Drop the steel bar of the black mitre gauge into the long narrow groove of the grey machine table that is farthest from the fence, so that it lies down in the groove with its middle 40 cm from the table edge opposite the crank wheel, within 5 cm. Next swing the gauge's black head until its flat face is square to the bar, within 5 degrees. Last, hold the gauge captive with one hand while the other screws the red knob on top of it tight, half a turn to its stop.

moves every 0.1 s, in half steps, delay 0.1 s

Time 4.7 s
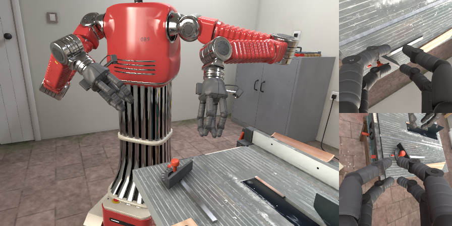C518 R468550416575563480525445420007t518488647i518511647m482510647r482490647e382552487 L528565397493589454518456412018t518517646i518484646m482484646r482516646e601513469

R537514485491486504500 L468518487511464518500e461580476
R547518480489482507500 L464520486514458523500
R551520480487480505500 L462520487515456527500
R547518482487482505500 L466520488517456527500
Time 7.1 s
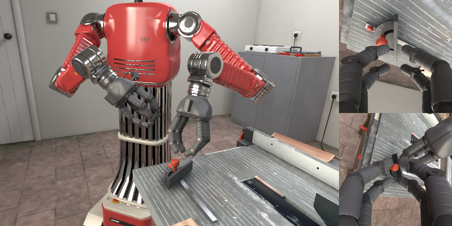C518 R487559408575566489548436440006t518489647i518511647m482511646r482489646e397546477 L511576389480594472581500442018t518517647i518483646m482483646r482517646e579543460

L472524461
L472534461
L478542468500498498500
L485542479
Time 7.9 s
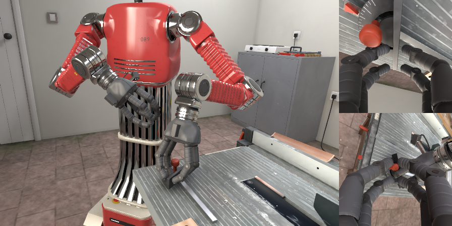C518 R487559408575566489548436440006t518489647i518511647m482511646r482489646e397547477 L504588380481594472582500443018t518517647i518483646m482483646r482517646e569549455

hold
L500496500t500497500i500501500m500501500r500499500
L500496498t500494500i500504500m500504500r500496500
hold
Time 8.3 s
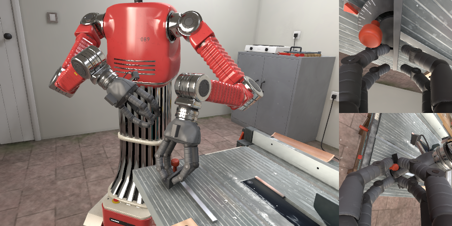C518 R487559408575566489548436440006t518489647i518511647m482511646r482489646e397546477 L504588379481594472582500443014t518514647i518484646m482484646r482516646e569549455

Lt500494500i500504500m500504500r500496500
Lt500494500i500505500m500505500r500495500
Lt500499499
Lt500500499i500502500m500499500r500495500
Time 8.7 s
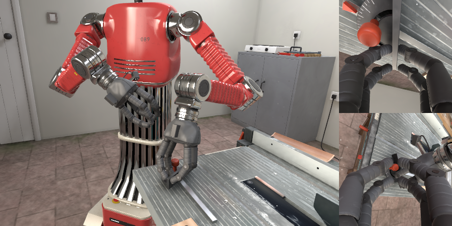C518 R487559408575566489548436440006t518489647i518511647m482511646r482489646e397547477 L504588379481594472582500443005t518510647i518488647m482488647r482511646e569549455

Li500499500m500499500r500495500
Lt500492497i500510496m500510496r500492496
Lt500480490i500527485m500528485r500475485
Lt500471482i500541472m500541472r500462472
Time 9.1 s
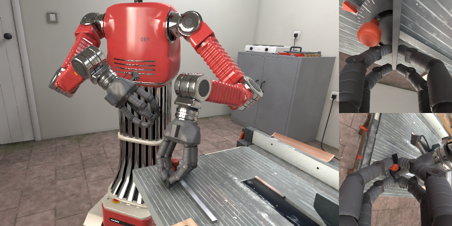C518 R487559408575566489548436440006t518489647i518511647m482511646r482489646e397547477 L504588379481594472582500443003t518508646i518490646m482489646r482508646e569549455

L500492502t500469479i500543468m500543468r500460468
L503476505498500500500i500542469m500542469r500460469
L511462512496500499500m500541470r500460470
L533462527496500499500t500470480
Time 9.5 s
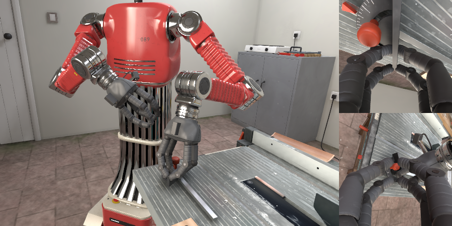C518 R487559408575566489548436440006t518489647i518511647m482511646r482489646e397547477 L505584380481594471582499443001t518507646i518490646m482490646r482507645e571548455

L552474537
L562486543498500500500
L563494547
L558502544
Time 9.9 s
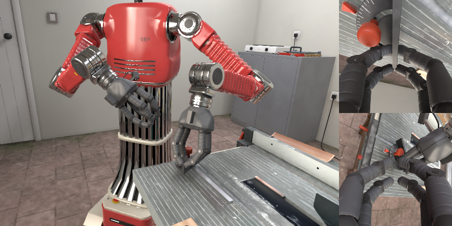C518 R487559408575566489548436440006t518489647i518511647m482511646r482489646e397546477 L517582389481593469582498443001t518507646i518490646m482490646r482507645e584542465

L552508537
L533516525
L517518512
L505512505
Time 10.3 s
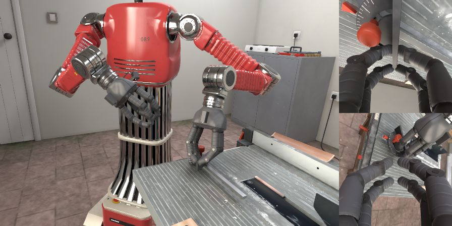C518 R487559408575566489548436440006t518489647i518511647m482511646r482489646e397547477 L524585394481593469582498443001t518507646i518490646m482490646r482507645e591539472

hold
hold
hold
hold
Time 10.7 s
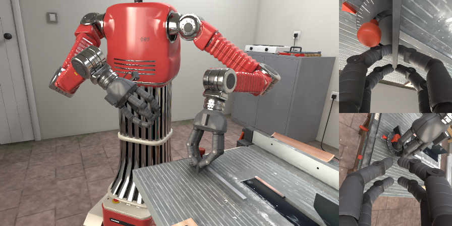C518 R487559408575566489548436440006t518489647i518511647m482511646r482489646e397547477 L524586394481593469582498443001t518507646i518490646m482490646r482507645e591539472

hold
L500496500
hold
hold
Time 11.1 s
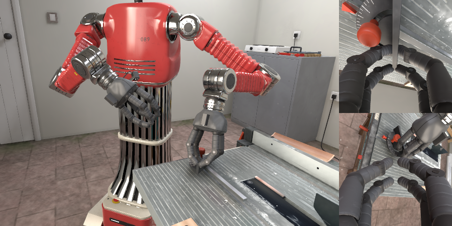C518 R487559408575566489548436440006t518489647i518511647m482511646r482489646e397547477 L524586394481593469582498443001t518507646i518490646m482490646r482507645e590539472

L498496500501502496500
L498498500502502493500
hold
L500500502501500496500
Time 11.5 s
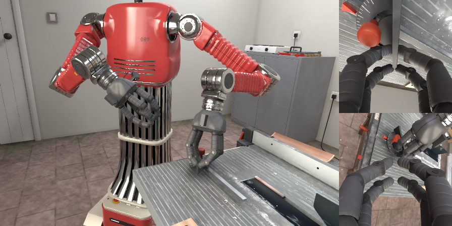C518 R487559408575566489548436440006t518489647i518511647m482511646r482489646e397547477 L524586394483594471581496442001t518507646i518490646m482490646r482507645e590539471

L500498502
hold
hold
hold
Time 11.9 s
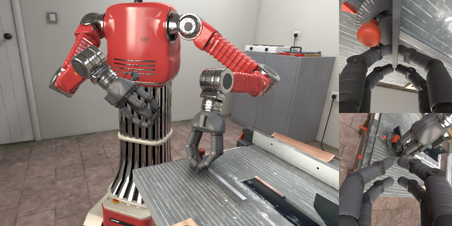C518 R487559408575566489548436440006t518489647i518511647m482511646r482489646e397547477 L524587394485594471581495442001t518507646i518490646m482490646r482507645e589539470

L500500500502500500500r500461471
L500504500
L500506502
L500506502
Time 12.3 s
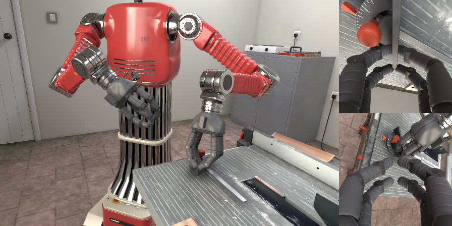C518 R487559408575566489548436440006t518489647i518511647m482511646r482489646e397547477 L524588393485595472581496442001t518507646i518490646m482490645r482507645e589540470

L502508501
L502508500502500501500
L500506502
L500504500
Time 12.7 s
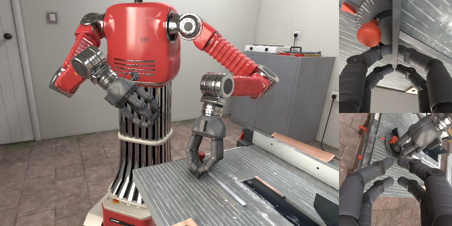C518 R487559408575566489548436440006t518489647i518511647m482511646r482489646e397547477 L524590393484595473581497442001t518507646i518490646m482490645r482507645e588541470

L500502502
hold
L500496500
hold
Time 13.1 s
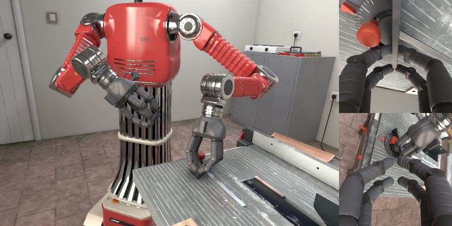C518 R487559408575566489548436440006t518489647i518511647m482511646r482489646e397547477 L524590393484595473581497442001t518507646i518490646m482490645r482507645e588541470

hold
L500496502
hold
hold
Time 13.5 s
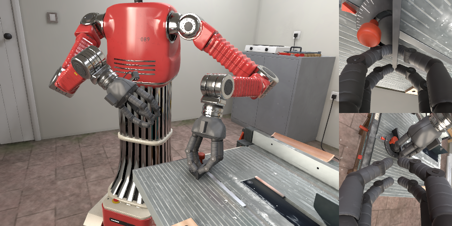C518 R487559408575566489548436440006t518489647i518511647m482511646r482489646e397547477 L524590393484595473581497442001t519507646i518490646m482490645r482507645e588541470

Li500540471m500539473r500463474
L499498502500504500500t500485492i500522489m500521490r500480490
L499498502500510500500t500501500i500501500m500501500r500499500
L497498505500518500500i500499500m500499500r500501500
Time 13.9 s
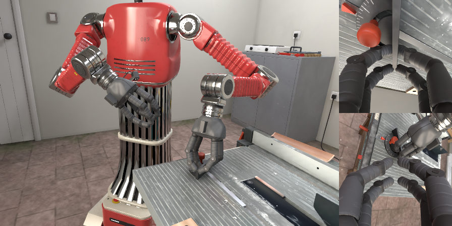C518 R487559408575566489548436440006t518489647i518511647m482511646r482489646e397546477 L524590393483595473579497439003t519508646i518490646m482490646r482509646e589540470

L493500506502524500500
L491500506513530493500t500500499i500500499m500500499r500499499
L489498505523534484500m500499499r500499499
L488496503526538473500m500499500
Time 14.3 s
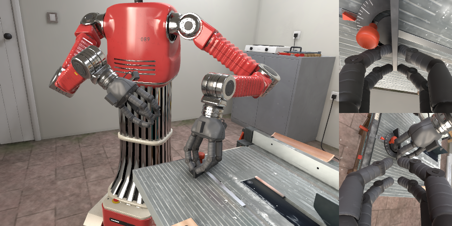C518 R487559408575566489548436440006t518489647i518511647m482511646r482489646e397547477 L522591395484597485565499424006t519510646i518487646m482488645r482511646e587539465

L486494503525540467500
L487494505521536468500
L487496507517530469500m500501500e454498445
L492496508512524474500e471486456
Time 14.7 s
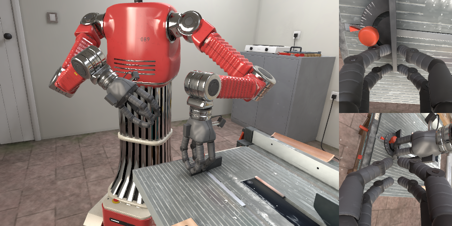C518 R487559408575566489548436440006t518489647i518511647m482511646r482489646e397547477 L520590396505600502543500410007t519510645i518487646m482488646r482511646e576539451

L495496505506518484500e487480470
L499498504502510493500m500501500
Li500502499r500498499
L500498502
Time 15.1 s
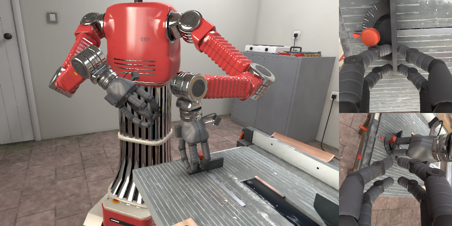C518 R487559408575566489548436440006t518489647i518511647m482511646r482489646e397546477 L520590397513599505535500406007t519510645i518487646m482488646r482511646e574537448

hold
Li500503500m500501500
Re484488494
Re470476487 Lr500498500
Re465468484 Li500503499
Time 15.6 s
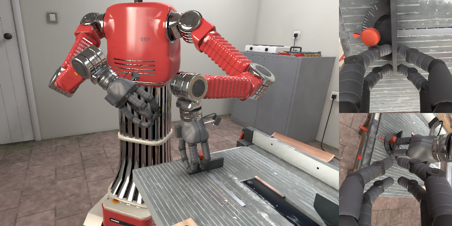C518 R487559408574566489548436440006t518489647i518511647m482511646r482489646e394544476 L520590397513599505536500407006t519510645i518487647m482488646r482510645e574537448

Re467466483 Lm500502500r500497500
Re472468484 Lt500502500i500501498m500500499r500499499
R504502499500502500500 L500496500t500507501i500496499m500495500r500505500
R509510496500504500500 L500492500t500511501i500491499m500489500r500511500
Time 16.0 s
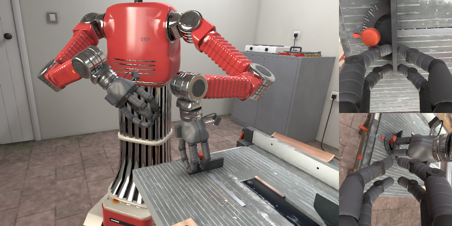C518 R487559408574566489548436440006t518489647i518511647m482511646r482489646e389538473 L520590397513599505536500407008t519511645i518487646m482488646r482511646e574537448

R516518490500506500500 L498476500t500512501i500486500m500487501r500515501e505480488
R520524487500508500500 L499462502500496500500i500490501r500511501e511466485
R527534483500510500500 L501452504494482501500i500495501
R532542480500512500500 L505456511487466505500t500502500r500502500
